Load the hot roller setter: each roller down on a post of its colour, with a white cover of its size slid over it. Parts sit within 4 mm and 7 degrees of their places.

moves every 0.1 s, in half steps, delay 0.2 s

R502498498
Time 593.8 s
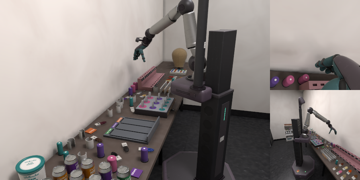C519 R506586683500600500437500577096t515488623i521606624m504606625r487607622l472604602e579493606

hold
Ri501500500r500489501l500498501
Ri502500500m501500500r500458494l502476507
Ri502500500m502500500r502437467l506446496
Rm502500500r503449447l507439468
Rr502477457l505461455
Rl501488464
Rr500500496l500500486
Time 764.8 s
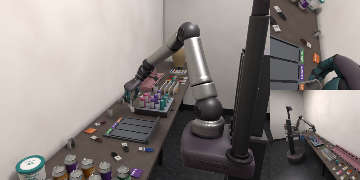C519 R493621555484597518422499437025t514526624i524565626m506566625r490543556l478542551e562522505

R638480573498496500500
R638482573
R636484570500496498500
R627494566t502517496
R614506559500496500500
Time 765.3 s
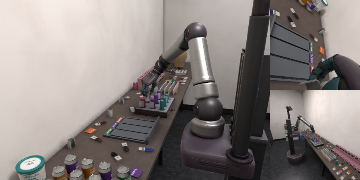C519 R520618569484597517424499435025t514526624i524565625m506567625r490543556l478542551e570524509

R585520543
R555528528t502516496
R528524512
hold
hold
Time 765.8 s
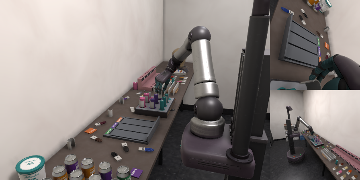C519 R540619580483597516425498434025t514526624i524565625m506567625r490543556l478542551e576528516

hold
R500500498
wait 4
R498498498
hold
hold
R498512498501498496500
R498528498501498494500
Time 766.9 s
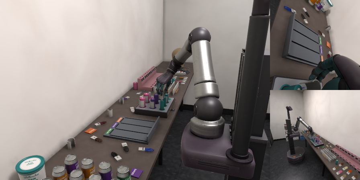C519 R541621581484597516425499434025t514526624i524565625m506567625r490543556l478542551e577529517

R498540498
R498544498
R500542498
R500544498
R500546498
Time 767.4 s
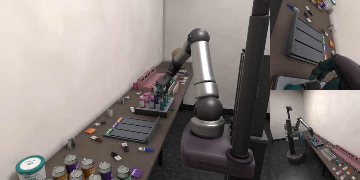C519 R541626581486598517426501433025t514526624i524565625m506567625r490543556l478542551e576531519

R500546498
R500544498
R500544498e492520519
R500542498e492518519
R500538498
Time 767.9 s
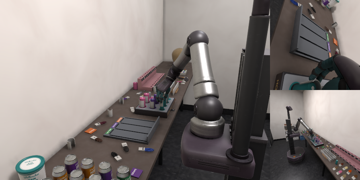C519 R541635581486598517426501433025t514526624i524565625m506567625r490543556l478542551e576534522

R500526498
hold
R500512498t502518495i499490498
Rt503521494i499489497m500492497
Rt503523493
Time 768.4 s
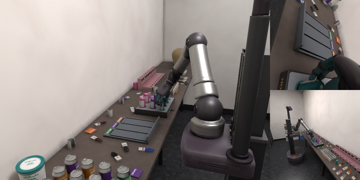C519 R541640581486597517426501433025t514526624i524564625m506566625r490543556l478542551e575536525

hold
R500508498t503517496i498491498m500494499
R498502498t501506499i499497500m500498500
R497498497t500499500i500501500m500501500
R497496497t500497500i500503500m500503500
R497492497t500495500i500505500m500505500
R498474498t501494500i500511500m500508500r500498503l500499504
R497452495t501494500i500508500m500505500r500499503l500499503
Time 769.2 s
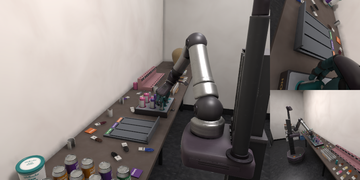C519 R541641581486598517426501433029t513524624i524566626m506568625r490543556l478542551e575536525

R488424489t501498500i500504499r500498506l501498506
R472410480500502500500t501496500i500504500m501504501r500499504l500499503
R442424457t501495500i500506500m501506501l500500503
R411450436500504500500r500500502l500500502
R390480421500504500500m500503500r500500502
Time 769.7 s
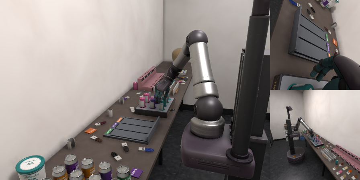C519 R539631580486598517426501433043t515517624i524575625m506575625r490541562l478539556e575532520

R381498415500506500500t500499500r500500502
R378506412500506500500r500500502l501500501
R378510410500506500500l501500501
R376510410500506502500
R378512410r500499501
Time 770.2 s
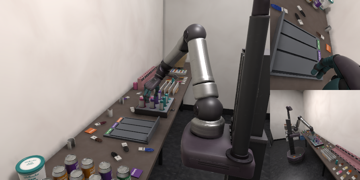C519 R519626566487598517424501435053t515513624i524581626m506581626r490541564l478539558e569525510

R378512412500506502500
R378512412
R378510412502506500500
R378510410
R378510410502506502500
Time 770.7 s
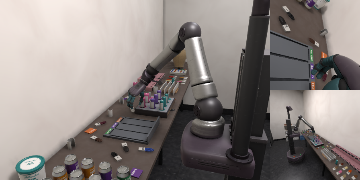C519 R495629549487598517421501438053t515513624i524581626m506581626r490540566l479539559e562522505

R378510410500506502500
R378512412500506502500
R378512412e432514481
R378512412502506502500e429516479
R378510412
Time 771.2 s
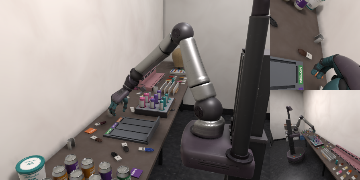C519 R471631532488598518419501441053t515513624i524581626m506581626r490540566l479539559e552523502

R378510410502506502500
R378510412500506500500
R378510412
R378512412502506502500
R378512412502506502500
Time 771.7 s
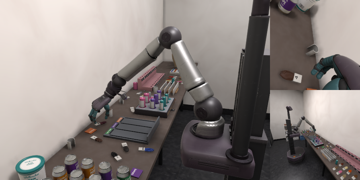C519 R447633516488597519417501444053t515513624i524581626m506581626r490540566l479539559e538527497

R380512413
R389518419502504502500
R401524428502504502500
R428530446
R454532466
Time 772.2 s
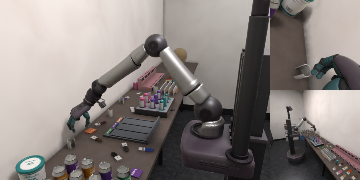C519 R423636499489597520415501447053t515513624i524581626m506581626r490540566l479539559e521534489

R479524483500502500500
hold
R498504498
hold
hold
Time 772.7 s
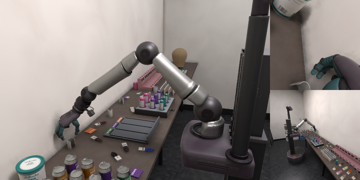C519 R414641492489597520414501449053t515513624i524581626m506581626r490540566l479539559e513540484

hold
hold
hold
R503498503
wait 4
R505518505502500502500
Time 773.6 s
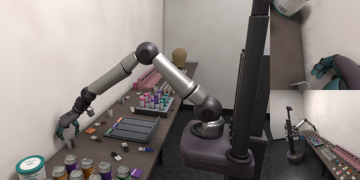C519 R413642492489597520414501449053t515513624i524581626m506581626r490540566l479539559e513540484

R507538508t500505500i499495500m500494500
R507552508
R503550505500500502500t500505500i500495500m500494500
R502534500t500504500i500495500m500494500e488518510
Rt500504500i500494500m500494500e493510503
Rt500504500i500494500m500494500
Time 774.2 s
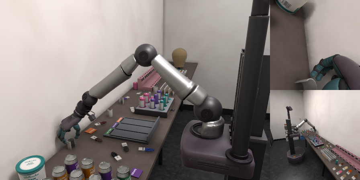C519 R414648492488597521414500449044t515517624i523576626m506575626r490540566l479539559e511543487

Rt500504500i500494500m500494500
Rt500499500i500497500m500500499
Rt500508499i500496499m500496498r500500499
Rt501518496i499494498m500493497r500500497l500500497
Rt502521495i499492498m500491497
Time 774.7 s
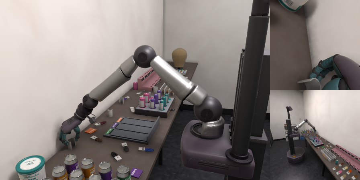C519 R414650492488597521414500449036t515519625i524569626m506569626r490540566l479539559e510544488

Rt502516497i499494499m500493498r500500497l501500497
Rt502514497i499493498r500500497l501501498
R502494500t501515497l501501498
R502476502t501515497i499492498m499492498r500500497l500500498
R505452505l500500498
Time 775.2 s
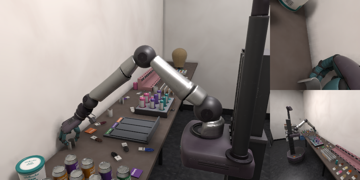C519 R414651492488597521414500449033t515521624i524569626m507569625r490540562l479540556e510544488

R519424518r500501497l500500498
R538408533500498500500
R561408558500496500500r500501498l500501498
R582418577500496500500
R595434590500496500500
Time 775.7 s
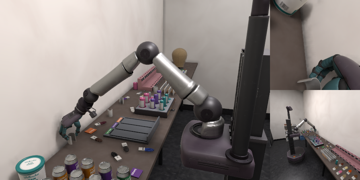C519 R416642494487597521414500449033t515521624i524569625m506568626r490540558l479540553e515539486

R604448598500496500500t501516496m500492497r499501499l500501499
R607462601500496500500t501518496i498491498
R609470603500494500500r500502499e572472538
R611478604e566478535
R610480606498496500500
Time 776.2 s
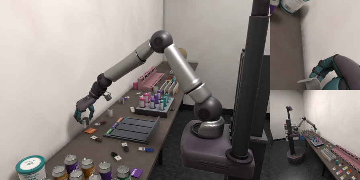C519 R433629511486597521416500446033t515521624i524569625m506568625r490541556l478542551e531529493

R611484604498496500500
R610482606498496500500
R611484604500494500500
R611484604
R611484604500496500500
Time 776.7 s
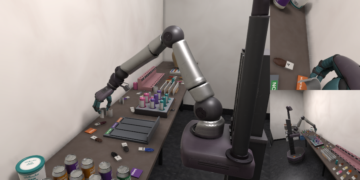C519 R454625532486597520417499444033t515521624i523569625m506568625r490543556l478542551e543525500

R611484604500496498500
R611484604500496498500
R611484604500494498500
R610484606e531514535
R610484606500496500500e528518539
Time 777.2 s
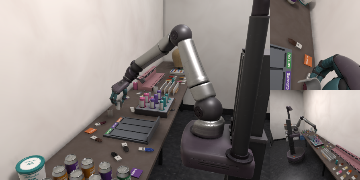C519 R475622552485597519419500441033t515521624i523569625m506568625r490543556l478542551e553525506

R611486604500496500500
R611486604500496500500
R611484604500496500500
R611484604500496500500
R611484602500496500500
